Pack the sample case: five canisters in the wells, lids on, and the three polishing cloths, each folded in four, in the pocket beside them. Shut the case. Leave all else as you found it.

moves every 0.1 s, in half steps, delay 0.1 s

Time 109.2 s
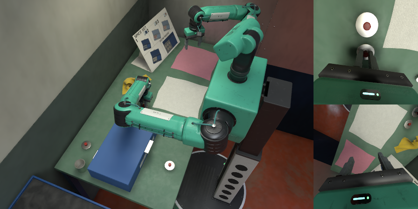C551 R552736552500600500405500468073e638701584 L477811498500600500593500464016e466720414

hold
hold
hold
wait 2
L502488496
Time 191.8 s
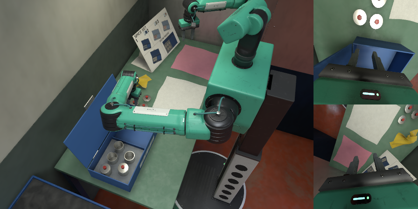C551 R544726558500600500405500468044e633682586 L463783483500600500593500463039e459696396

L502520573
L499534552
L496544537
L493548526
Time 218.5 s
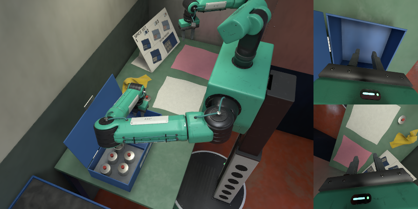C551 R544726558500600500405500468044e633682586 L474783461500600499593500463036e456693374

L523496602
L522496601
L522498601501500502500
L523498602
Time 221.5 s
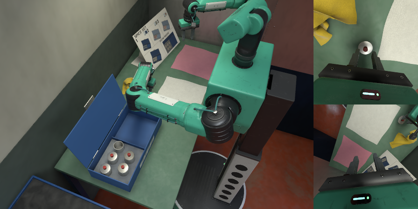C551 R544726558500600500405500468044e633682586 L482801517500600500593500463036e479713431

L501538492
L499532493
L501524494
L502512496
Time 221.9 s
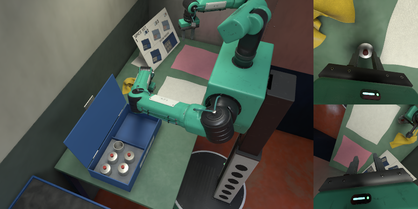C551 R544726558500600500405500468044e633682586 L482810516500600500593500463036e481718431

hold
hold
L500498497
hold
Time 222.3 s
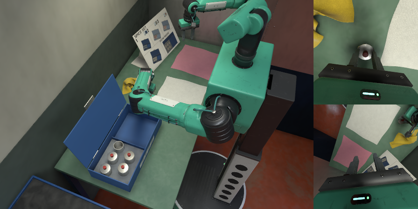C551 R544726558500600500405500468044e633682586 L482812516500600500593500463036e482719431

L502498496500500500493
hold
L500498497501500502493
hold
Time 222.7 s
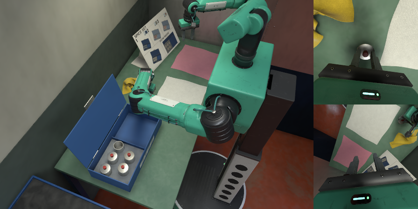C551 R544726558500600500405500468044e633682586 L482812516500600500593500463022e482719431

L500498497500500500493
hold
L503498497500500500493
hold
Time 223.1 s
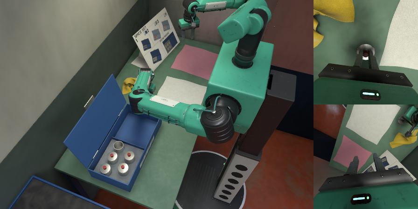C551 R544726558500600500405500468044e633682586 L481812516500600500593500463016e482719431

hold
hold
L502488496
L501478494
L500462490
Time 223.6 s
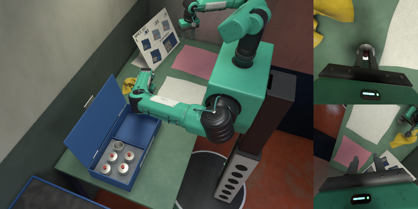C551 R544726558500600500405500468044e633682586 L482812516500600500593500463016e481718431

L502448486
L501440482
L497438474
L491440461
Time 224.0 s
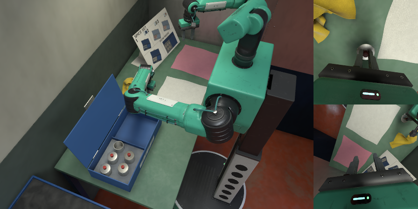C551 R544726558500600500405500468044e633682586 L482803514499600500593501463016e476712427

L487442449e462460453
L481444438e461456449
L479446432
L478456428
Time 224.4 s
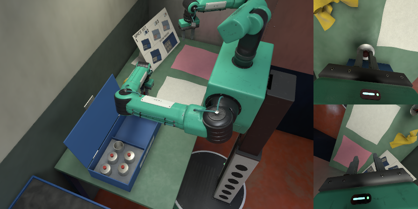C551 R544726558500600500405500468044e633682586 L479789504499600500593501463016e467702416

L474466420
L471480416
L467488411
L464494408
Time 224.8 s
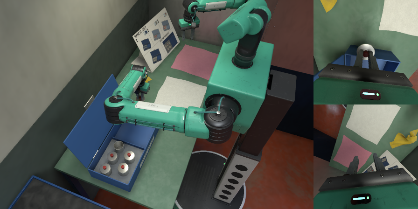C551 R544726558500600500405500468044e633682586 L474782490499600500593501463016e460696400

L464494408
L464494408
L466494410
L467494408
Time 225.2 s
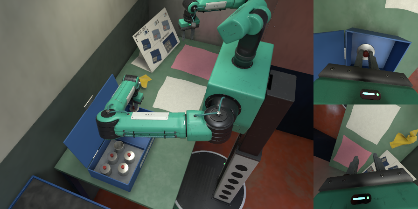C551 R544726558500600500405500468044e633682586 L465780468499600500593501463016e457693380

L466494407e502484416
L464496408e506484418
L464494408e510486420
L466494410
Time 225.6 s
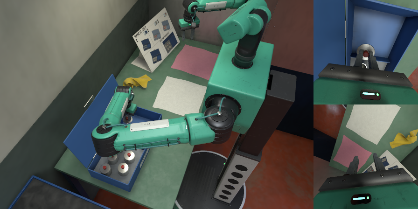C551 R544726558500600500405500468044e633682586 L457779448499600500593501463016e457690361

L467494408
L467496411
L470496421
L478496441
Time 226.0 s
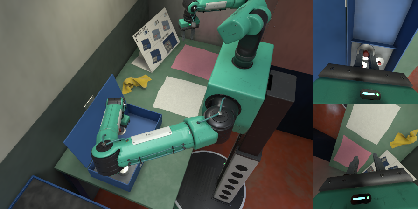C551 R544726558500600500405500468044e633682586 L450778431499600500593501463016e461688343

L487496462
L495496481
hold
hold
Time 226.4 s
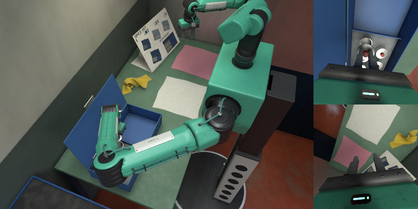C551 R544726557500600500405500468044e633682586 L446778419499600500593501463016e464687335

hold
L500508497
L500518497
L502528499e496510511
